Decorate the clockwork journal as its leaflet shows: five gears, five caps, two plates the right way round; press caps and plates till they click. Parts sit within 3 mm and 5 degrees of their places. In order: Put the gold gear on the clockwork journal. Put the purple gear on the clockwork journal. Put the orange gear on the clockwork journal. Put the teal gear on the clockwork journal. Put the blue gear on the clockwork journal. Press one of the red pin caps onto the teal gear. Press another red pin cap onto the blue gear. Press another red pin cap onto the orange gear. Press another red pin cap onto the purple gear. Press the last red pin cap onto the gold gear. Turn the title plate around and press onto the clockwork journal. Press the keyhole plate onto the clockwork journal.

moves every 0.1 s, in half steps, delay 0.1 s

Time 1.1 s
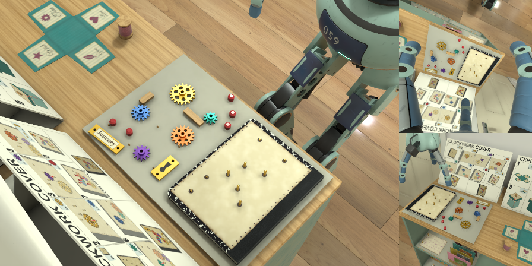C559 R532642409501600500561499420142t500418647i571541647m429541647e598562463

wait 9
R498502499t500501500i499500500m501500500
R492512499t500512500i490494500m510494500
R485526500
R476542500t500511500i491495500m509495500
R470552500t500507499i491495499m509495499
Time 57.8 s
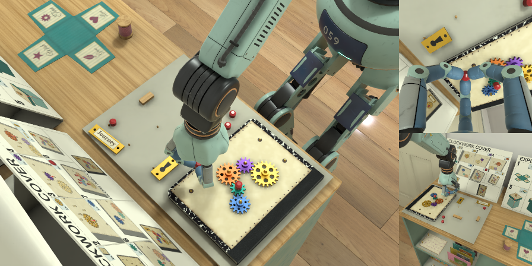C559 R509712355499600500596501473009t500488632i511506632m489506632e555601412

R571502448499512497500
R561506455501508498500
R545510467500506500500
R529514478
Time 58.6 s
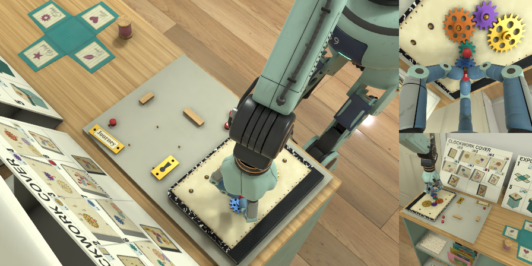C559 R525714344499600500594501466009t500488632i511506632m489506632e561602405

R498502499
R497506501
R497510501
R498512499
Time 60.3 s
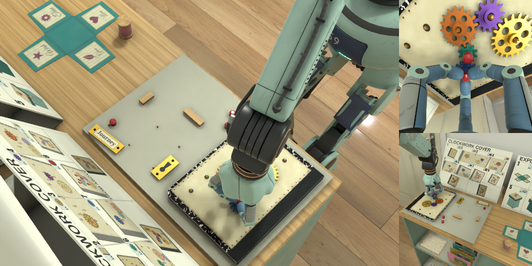C559 R524718344500600500594500466010t500487632i511506632m489507632e560604405

R487468510t500496499i503502499m497501499
R474474519t500496500i503502500m497502500
R455484533i502502501m497502501
R437492545t500498501i502501501
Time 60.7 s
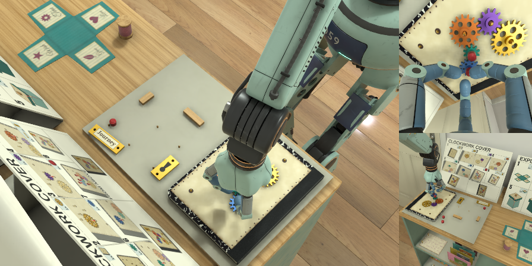C559 R520713347500600500594500466017t500483631i514508631m486508632e559601408

R427496553
R421498557
R418500558
R417500560
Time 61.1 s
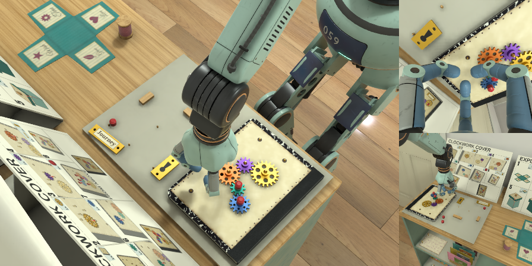C559 R504712358500600500594500466020t500482632i516509632m484509632e551602414

R420500559
R417500560
R419500561
R417500560
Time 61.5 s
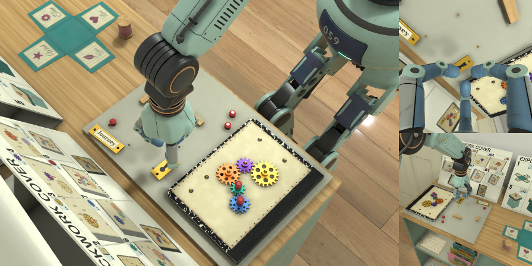C559 R486712371500600500594500466020t500482632i516509632m484509632e543605420

R420502559
R421502555
R433506549
R442512542
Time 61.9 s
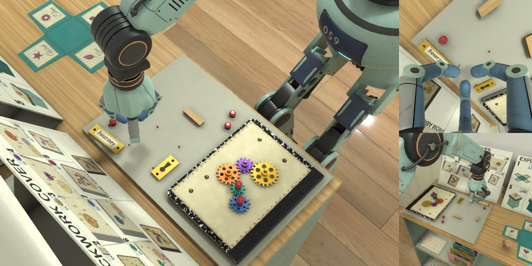C559 R469712383500600500594500466020t500482632i516509632m484509632e534612425

R461520529
R475526517
R488518508
hold
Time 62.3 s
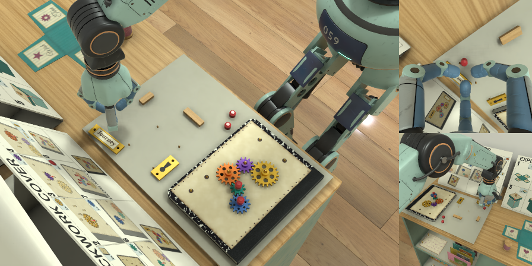C559 R461717389500600500594500466020t500482632i516509632m484509632e530617427

hold
hold
R501514498t500498500i502501500m498501500
R500526496
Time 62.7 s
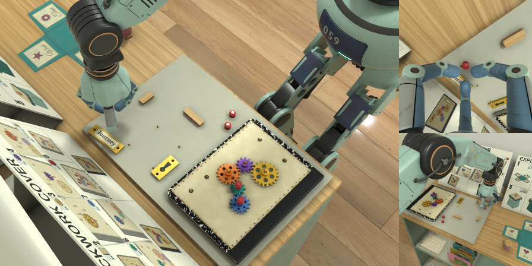C559 R461717389500600500594500466020t500482632i516509632m484509633e530618427

R499532497m499501500
R500530500
R500522500500502500500
R500514500
